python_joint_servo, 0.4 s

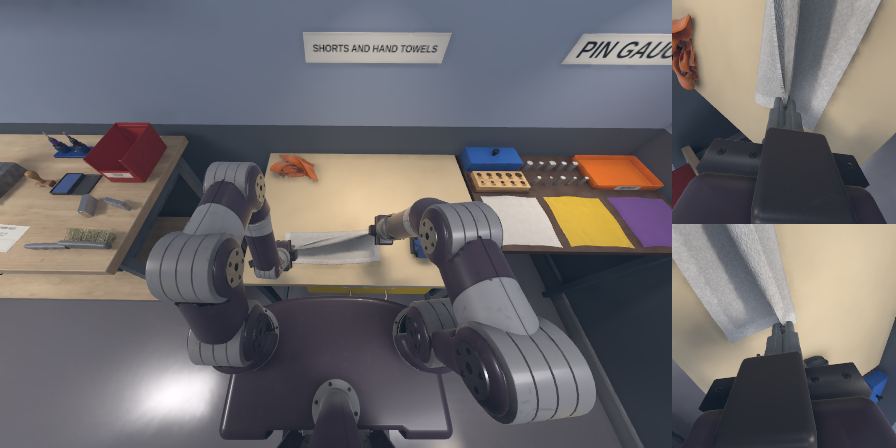R joints -5 -18 96 76 89 2 -174, 420 -148 892, 44 7 -90, 90 -2 44, 5. L joints -2 24 61 113 -3 -56 -85, 374 168 848, 62 -7 -78, -79 -3 -62, 5. Torso joints 745. Base. Head 0 58. Camera 10 0 1606, 53 0 -85, 0 -100 0
right.servo_j([-0.094, -0.322, 1.671, 1.334, 1.560, 0.031, -3.030])
right.gripper.move(0.005)
left.servo_j([-0.029, 0.418, 1.065, 1.967, -0.061, -0.978, -1.486])
left.gripper.move(0.005)
torso.move(0.745)
base.move(0.000, 0.000, 0.000)
head.move(-0.001, 1.011)

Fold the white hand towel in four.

right.servo_j([-0.094, -0.321, 1.671, 1.332, 1.560, 0.032, -3.030])
right.gripper.move(0.000)
left.servo_j([-0.014, 0.452, 1.173, 1.890, -0.075, -1.085, -1.493])
left.gripper.move(0.000)
